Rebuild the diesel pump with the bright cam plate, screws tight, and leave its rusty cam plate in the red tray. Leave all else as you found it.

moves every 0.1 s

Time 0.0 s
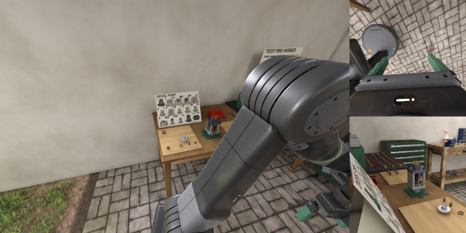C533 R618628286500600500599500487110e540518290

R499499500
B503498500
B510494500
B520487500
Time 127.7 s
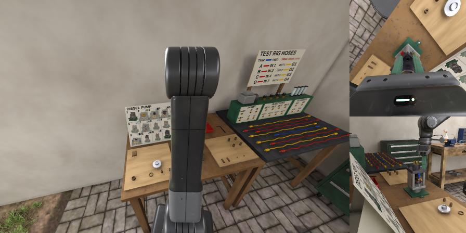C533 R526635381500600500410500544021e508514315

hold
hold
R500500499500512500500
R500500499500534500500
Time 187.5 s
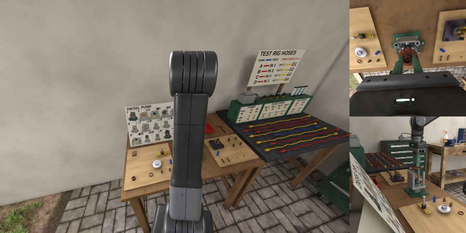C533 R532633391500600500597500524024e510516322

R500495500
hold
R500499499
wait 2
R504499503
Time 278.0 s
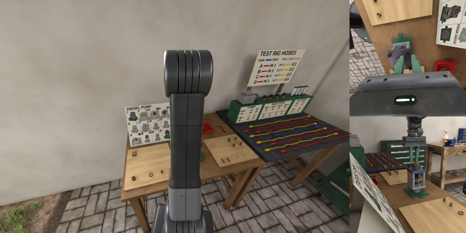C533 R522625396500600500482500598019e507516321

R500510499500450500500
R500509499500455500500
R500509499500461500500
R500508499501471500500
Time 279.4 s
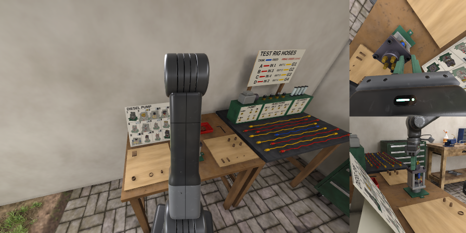C533 R522634397500600500409500540019e507518326

hold
hold
R500499499500500500481
hold
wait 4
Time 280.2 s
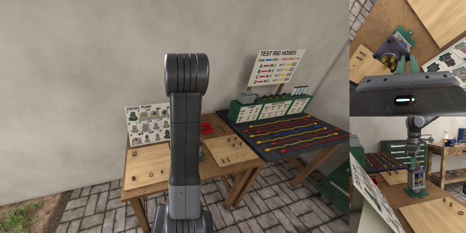C533 R522634397500600500409500540012e507518326

R500500499500513500500
R500500499500535500500
R500500499500549500500
R500500499500553500500
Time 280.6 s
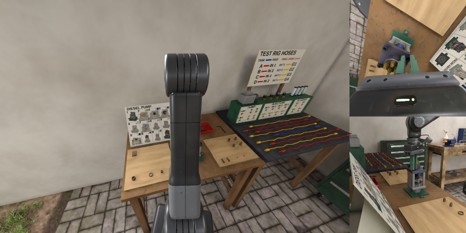C533 R522634397500600500436500577012e507518326

R500500499500554500500
R500500499500554500500
R500500499500553500500
R500500499500553500500
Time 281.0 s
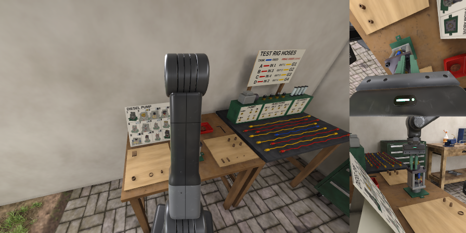C533 R522634397500600500513500599012e507518326

R500500499500554500500
R500500499500554500500
R500500499500554500500
R500500500500554500500
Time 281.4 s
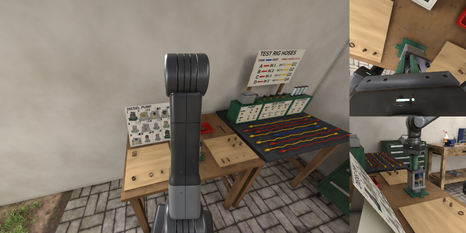C533 R522634396500600500582500557012e507518326

R500500500500554500500
R500500500500554500500
R500500500500553500500
R500500500500553500500
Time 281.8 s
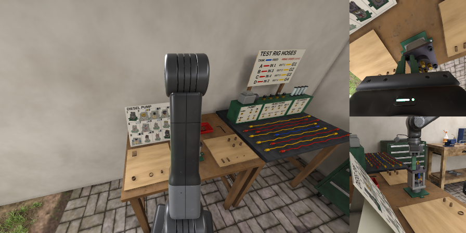C533 R522634396500600500598500478012e507518326

R500500500500554500500
R500500500500554500500
R501500500500554500500
R501500500500554499500
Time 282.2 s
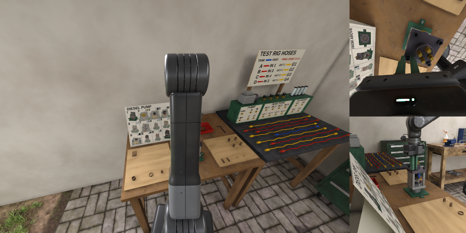C533 R522634397499600500549500413012e507518326

R501500499500554499500
R501500499500554500500
R501500499500554500500
R501500499500553500500
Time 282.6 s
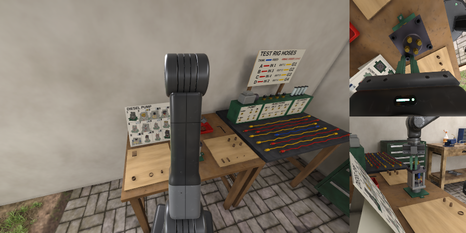C533 R522634397500600500469500405012e507518326

R501500499500553500500
R501500499500554499500
R501500499500542499514
R501500499500519500507
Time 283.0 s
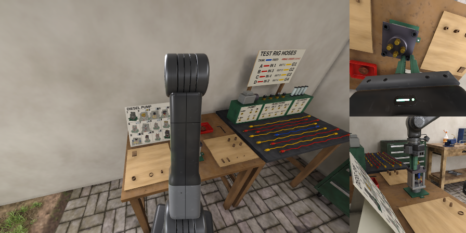C533 R522635397500600500412500452012e507518326

R501500499500504500500
hold
hold
R499499499
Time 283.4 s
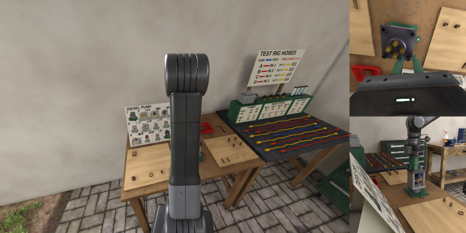C533 R522635397500600500411500455026e507518326

hold
hold
hold
hold
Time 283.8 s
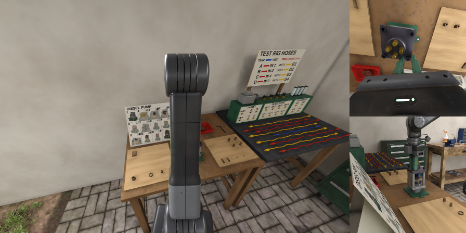C533 R522635397500600500411500455019e507518326

R500499499500488500500
R500499499500466500500
R500500499500451500500
R500500499500447500500
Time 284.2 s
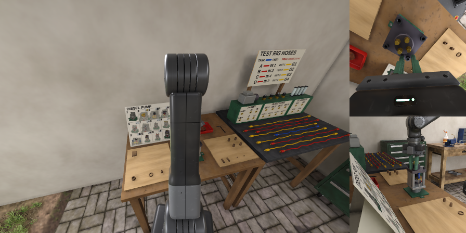C533 R522635397500600500447500415019e507518326

R500499499500446500500
R500499499500446500500
R500499499500446500500
R500500499500446500500
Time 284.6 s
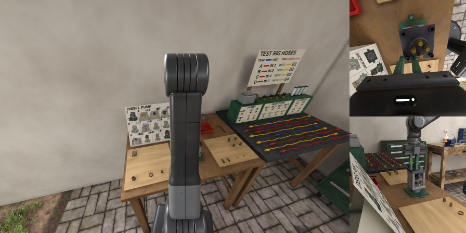C533 R522634397500600500528500404019e507518326

R500500499500446500500
R500499499500446500500
R500499499500447500500
R500499499500447500500
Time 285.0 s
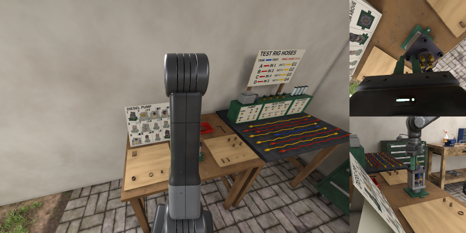C533 R522635397500600500589500455019e507518326

R500500499500446500500
R501500499500446500500
R501499499500446500500
R500499499500446500500
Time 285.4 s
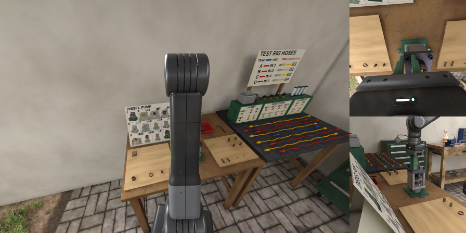C533 R522634396500600500593500536019e507518326

R499499499500447500500
R500500499500447500500
R500500499500446500500
R500499499500446500500
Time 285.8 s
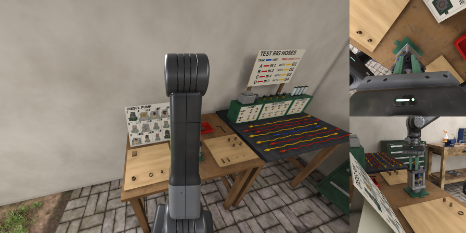C533 R522635396500600500536500593019e507518326

R500499500500446500500
R500499500501446500500
R500500499501446500500
R500500498500446500500
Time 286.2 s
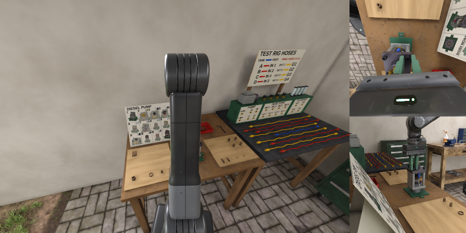C533 R522635397500600500465500594019e507518326

R500499499500447500500
R500499500500447500500
R500499499500458500500
R500500499501480500500
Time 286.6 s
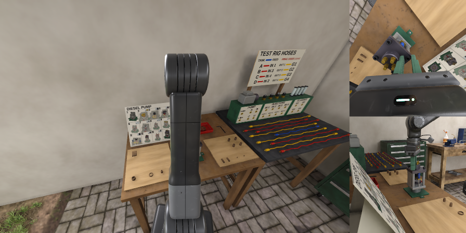C533 R522635397500600500410500544019e507518326

hold
hold
R500499499500501500481
hold
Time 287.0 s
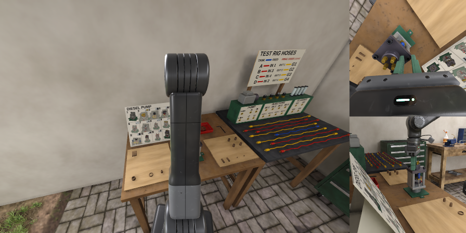C533 R522635397500600500409500541019e507518326

hold
hold
hold
hold
hold
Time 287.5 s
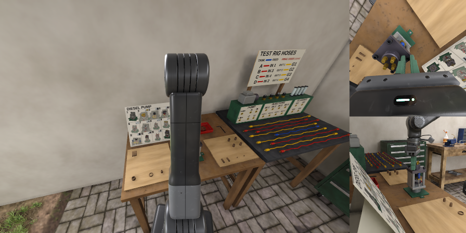C533 R522635397500600500409500541012e507518326

hold
R500499499500503500500
R500499499500523500500
R500499499500544500500
R500499499500552500500
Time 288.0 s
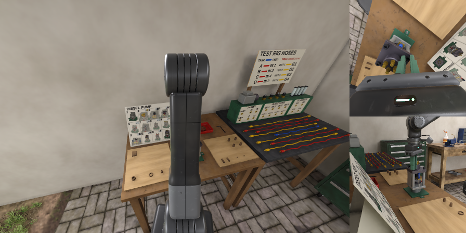C533 R522635397500600500428500570012e507518326

R500499499500553500500
R500499499500554500500
R500499499500554500500
R500499499500553500500
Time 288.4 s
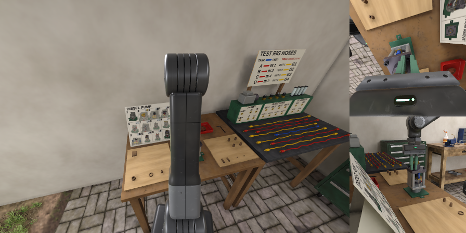C533 R522635397500600500503500600012e507518326

R500499499500554500500
R500499499500554500500
R500499499500554500500
R500499499500554500500
